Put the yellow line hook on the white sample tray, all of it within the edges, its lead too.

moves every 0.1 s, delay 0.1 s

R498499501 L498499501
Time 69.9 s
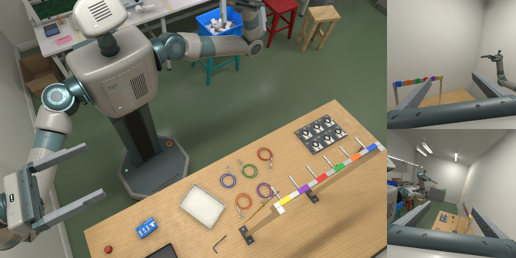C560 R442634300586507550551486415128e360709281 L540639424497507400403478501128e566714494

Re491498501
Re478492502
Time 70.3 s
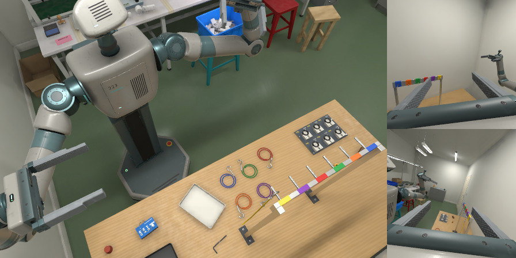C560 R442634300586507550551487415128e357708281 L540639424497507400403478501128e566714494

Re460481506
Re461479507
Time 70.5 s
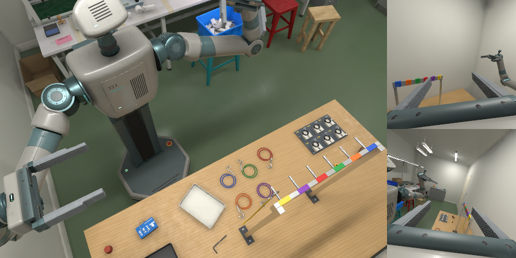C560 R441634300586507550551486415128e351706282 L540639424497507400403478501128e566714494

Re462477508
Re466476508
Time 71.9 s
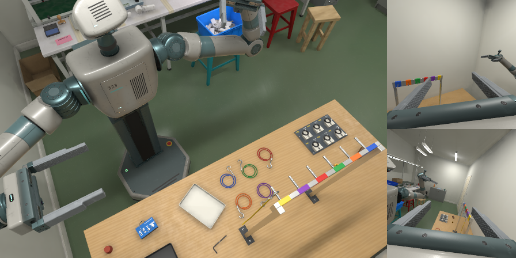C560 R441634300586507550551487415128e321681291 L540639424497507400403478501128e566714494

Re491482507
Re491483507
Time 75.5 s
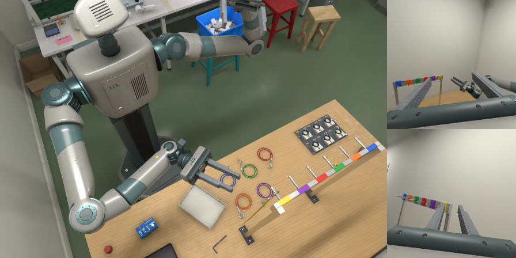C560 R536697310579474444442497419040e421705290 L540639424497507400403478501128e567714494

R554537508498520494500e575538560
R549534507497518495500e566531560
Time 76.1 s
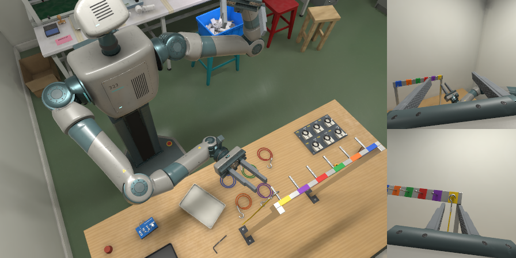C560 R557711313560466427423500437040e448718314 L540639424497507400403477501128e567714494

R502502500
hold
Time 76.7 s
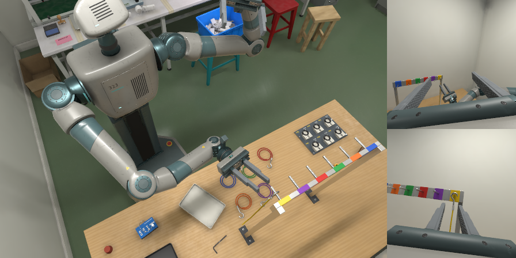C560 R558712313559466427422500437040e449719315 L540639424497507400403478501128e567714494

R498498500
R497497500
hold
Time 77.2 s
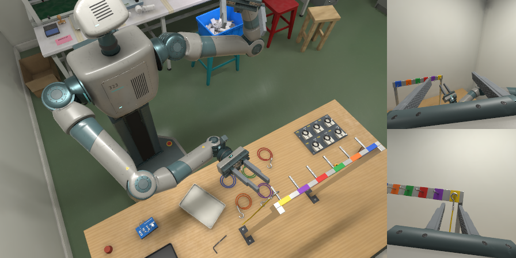C560 R558712313559466427422500437040e449719315 L540639424497507400403478501128e567714494

R499499498
R501499494
R505498486
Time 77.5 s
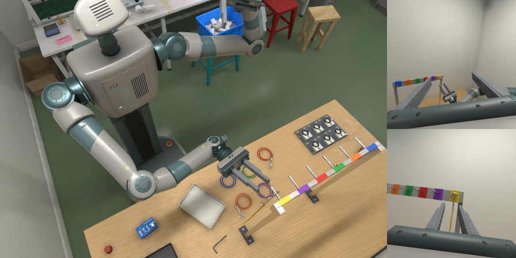C560 R558712312559466427422500437040e449719315 L540639424497507400403478501128e567714494

R509498480
R511497475
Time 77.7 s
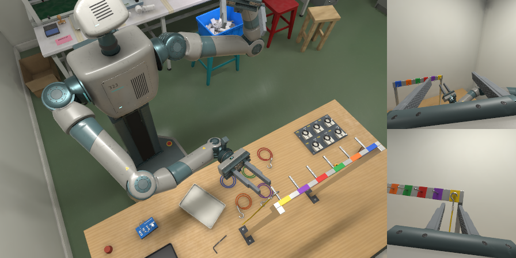C560 R559712310559466427422500437040e449719315 L540639424497507400403478501128e567714494

R512498475
R509498479
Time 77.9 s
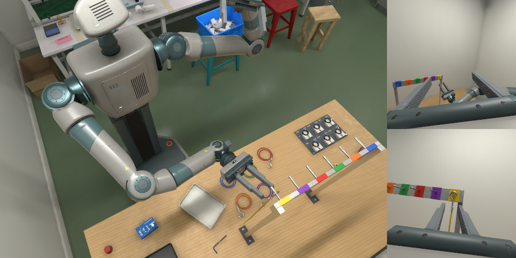C560 R561711306559465427422500438040e449718315 L540639424497507400403478501128e567714494

R506498485
R503498492
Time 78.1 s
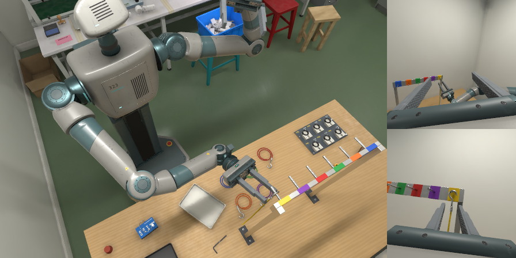C560 R563711303559465427422500437040e449717315 L540639424497507400403478501128e567714494

hold
hold
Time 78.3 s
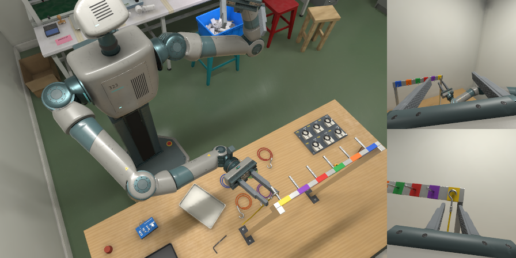C560 R564711301559465427422500437040e449717314 L540639424497507400403478501128e567714494

hold
R498498500500500500460
hold
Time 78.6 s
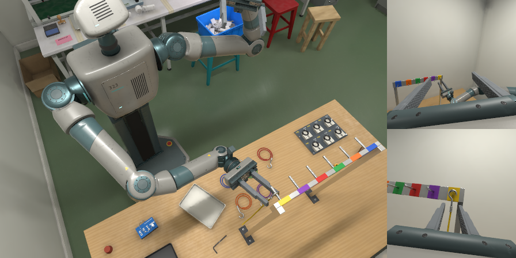C560 R564711301559466427422500437040e449717314 L540639424497507400403478501128e567714494

hold
R498499500
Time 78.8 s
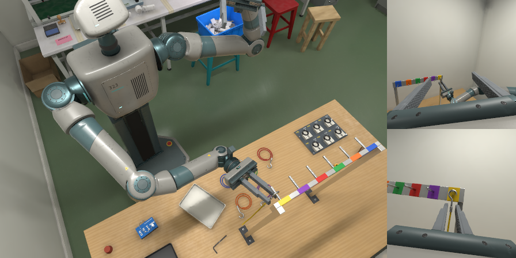C560 R564711301559466427422500437008e449717314 L540639424497507400403478501128e567714494

R498499501
R497497503
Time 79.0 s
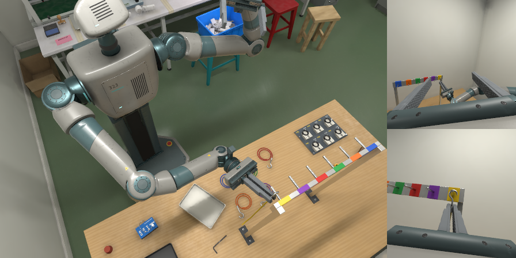C560 R564711301559466427422500437007e449717314 L540639424497507400403478501128e567714494

R495495506
R491494514
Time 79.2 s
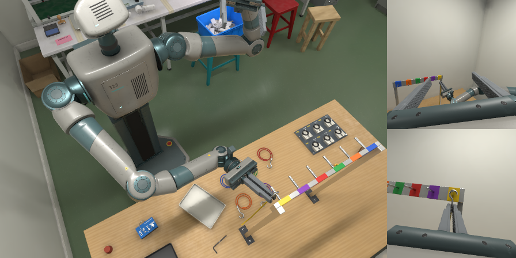C560 R564711301559466427422500437007e449717314 L540639424497507400403478501128e567714494

R486495521e501499500
R481497527501500501500
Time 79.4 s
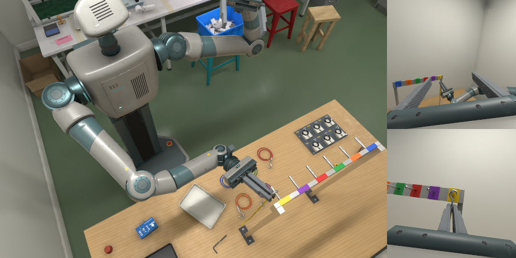C560 R563710303559466427422500437007e449717314 L540639424497507400403478501128e567714494

R478499529503499502500
R474502525507497505500
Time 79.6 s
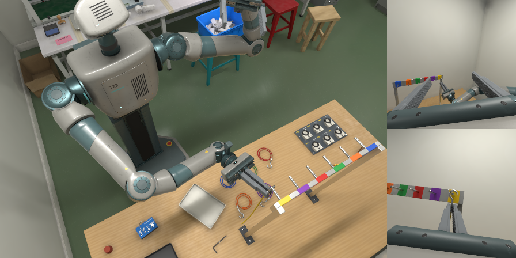C560 R561710307559466427422500437007e448717314 L540639424497507400403478501128e567714494

R470505520511495508500
R466507514514493512500
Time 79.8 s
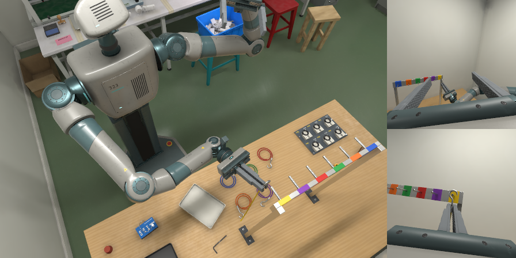C560 R557710311561470427423500436007e447717313 L540639424497507400403477501128e567714494

R465508511516492514500
R465508508517492516500
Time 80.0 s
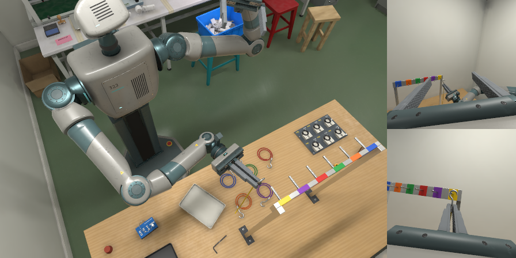C560 R553712314565479427425500434007e443717309 L540639424497507400403477501128e567714494

R465509507517492517500
R466510506516492517500
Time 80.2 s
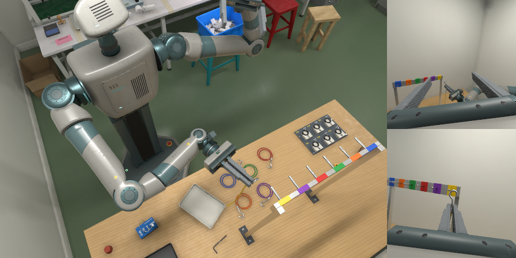C560 R547713315570491429428500430007e438717305 L540639424497507400403478501128e567714494

R466510506516492517500e473488477
R466510505516492518500
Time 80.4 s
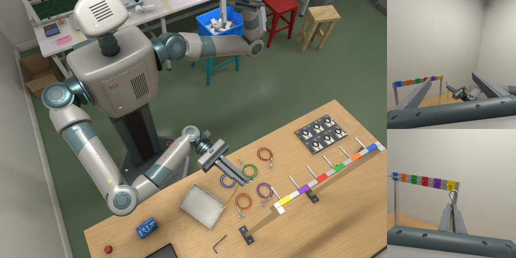C560 R540715316574508433433500426007e432715299 L540639424497507400403478501128e567714494

R466509505516491518500
R466510505515491519500
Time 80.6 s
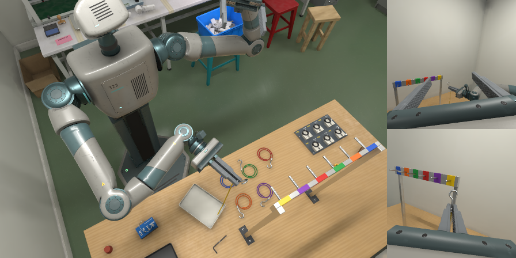C560 R535717317575521437436500423007e427713295 L540639424497507400403478501128e567714494

R466509505515491519500
R466510505514491520500
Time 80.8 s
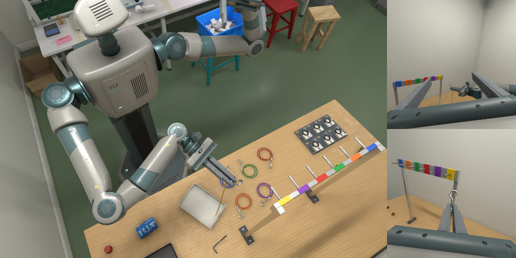C560 R530719318575534444440500420007e423710292 L540639424497507400403478501128e567714494

R466510505514492520500
R466509506513492520500
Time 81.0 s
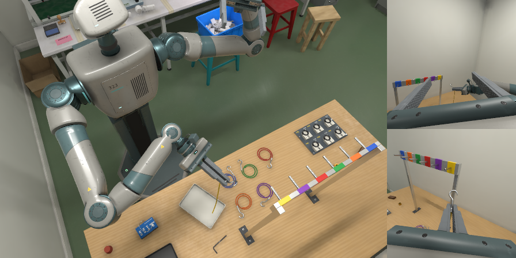C560 R526720318574543449443500418007e421709291 L540639424497507400403478501128e567714494

R466509505513492521500
R465510505512491521500
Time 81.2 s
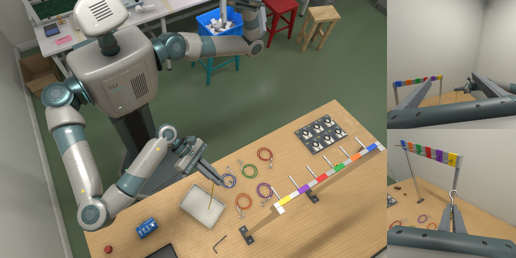C560 R521722319571555455447500415007e418706289 L540639424497507400403478501128e567714494

R466509505512491521500
R469508505511492519500
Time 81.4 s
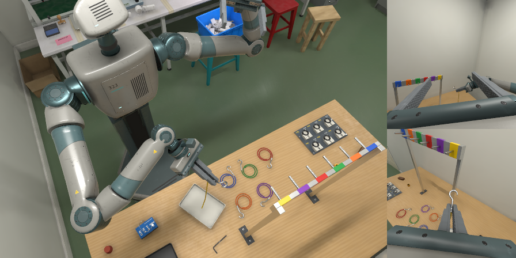C560 R516724320566565463451500413007e415703286 L540639424497507400403478501128e567714494

R473506504509494516500
R479504503506495512500
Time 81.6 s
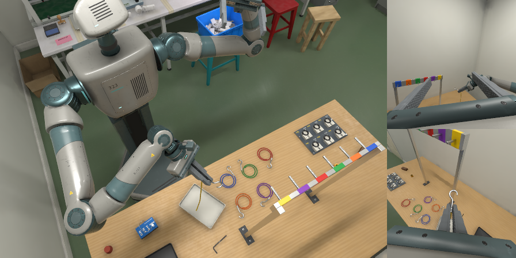C560 R511725321560575470455500411007e412700285 L540639424497507400403478501128e567714494

R485503503504497509500
hold
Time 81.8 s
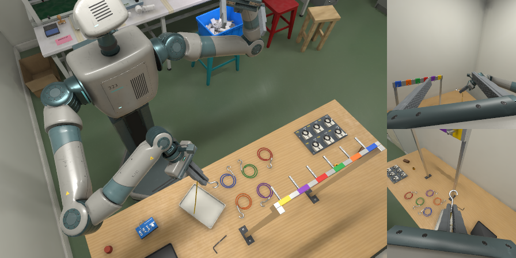C560 R507726321554580475458500409007e410699284 L540639424497507400403478501128e566714494

hold
hold
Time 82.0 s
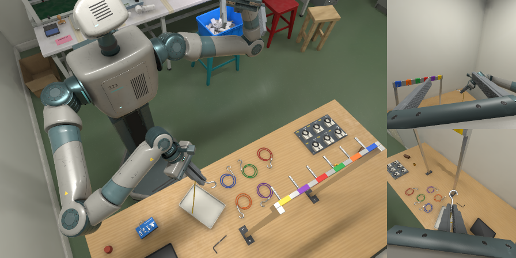C560 R505727321551583477459500409007e410698284 L540639424497507400403478501128e566714494

hold
hold
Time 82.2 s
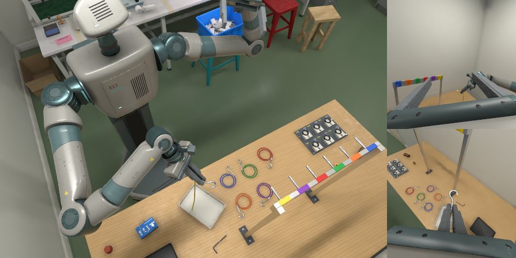C560 R505727321551583477459500409007e410698284 L540639424497507400403477501128e567714494

hold
hold
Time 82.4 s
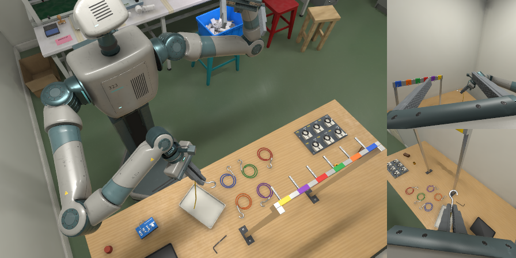C560 R505727321551583477459500409007e410698284 L540639424497507400403478501128e567714494

hold
hold
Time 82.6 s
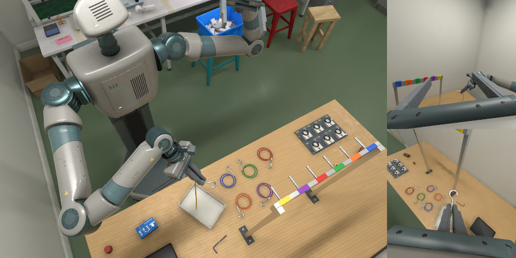C560 R505727321551583477459500409007e410698284 L540639424497507400403478501128e567714494

hold
hold
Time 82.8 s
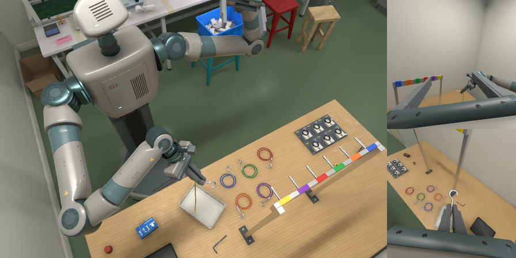C560 R505727321551583477459500409007e410698284 L540639424497507400403478501128e567714494

hold
hold
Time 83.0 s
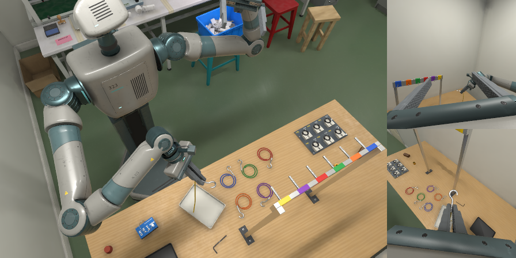C560 R505727321551583477459500409007e410698284 L540639424497507400403478501128e567714494

hold
hold
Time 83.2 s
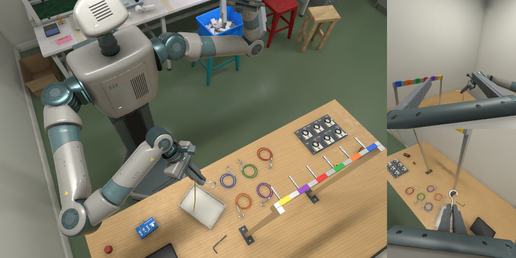C560 R505727321551583477459500409007e410698284 L540639424497507400403478501128e567714494

hold
R498504500
R498509501
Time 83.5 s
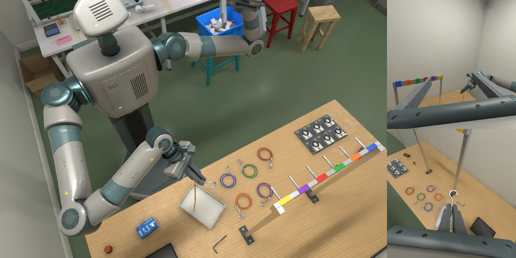C560 R505727321551583477459500409007e410698284 L540639424497507400403478501128e567714494

R497520504501499501500
R496531507e500522505
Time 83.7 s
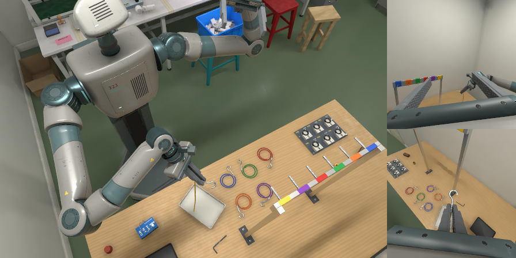C560 R505728321551583477459500409007e410698284 L540639424497507400403478501128e567714494

R496543515501500502500e504531508
R498550522501500502500e509536512
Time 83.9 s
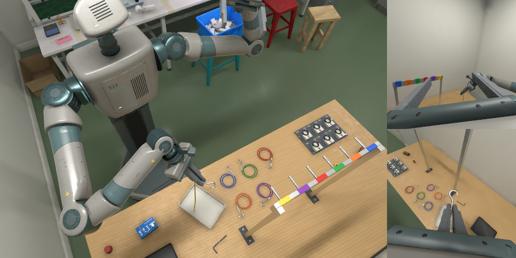C560 R505734323550584478460500409007e410704285 L540639424497507400403478501128e567714494

R507555528501500503500
R517555528501500503500
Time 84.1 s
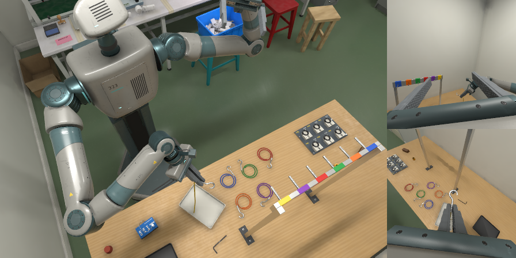C560 R505740325549584478459500409007e411707286 L540639424497507400403478501128e567714494

R528554520501500503500
R537552509501500503500
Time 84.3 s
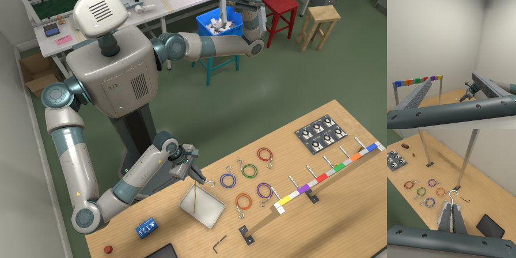C560 R507749330548585479459500409007e414712289 L540639424497507400403478501128e567714494

R540550496 L498499500
R540548484501499502500
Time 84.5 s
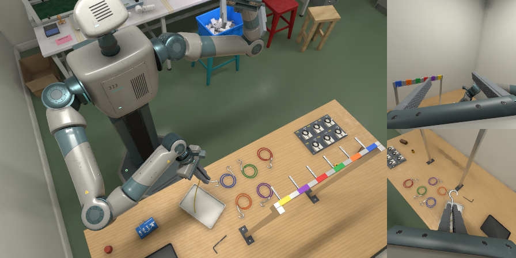C560 R513758332546587479459500409007e419717292 L540639424497507400403477501128e567714494

R535547473501500502500
R528547465502500502500
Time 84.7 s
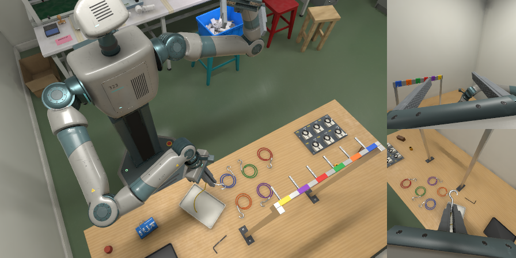C560 R521768329544588480459499409007e422721296 L540639424497507400403477501128e567714494

R516549460502500502500
R503551459e486521503
